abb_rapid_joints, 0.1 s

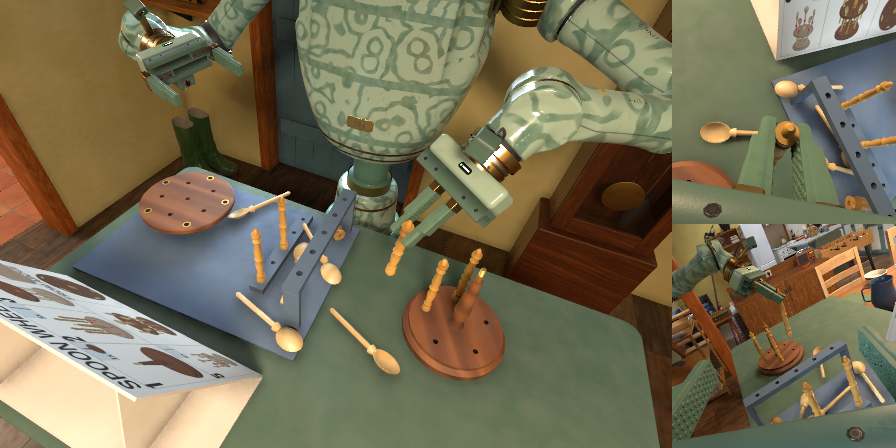R joints -9 43 12 126 -81 68 -70, 360 -202 310, 34 94 -7, 92 -35 -15, 110. L joints 54 61 -58 121 84 -65 -137, 471 187 241, 48 -47 -74, -56 -81 16, 14. Torso joints 470. Camera 833 224 581, -68 -25 -69, -41 91 6
T_ROB_R: MoveAbsJ [-8.7,42.5,11.6,125.6,-80.8,67.7,-70.3], vmax, fine, tool0;
T_ROB_R: g_MoveTo 110.0;
T_ROB_L: MoveAbsJ [54.4,60.8,-57.8,121.3,83.7,-65.1,-137.0], vmax, fine, tool0;
T_ROB_L: g_MoveTo 13.8;
Set_torso [470.1];

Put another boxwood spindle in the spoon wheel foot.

T_ROB_L: MoveAbsJ [50.3,66.7,-56.6,120.3,79.8,-59.4,-139.8], vmax, fine, tool0;
T_ROB_L: g_MoveTo 0.0;
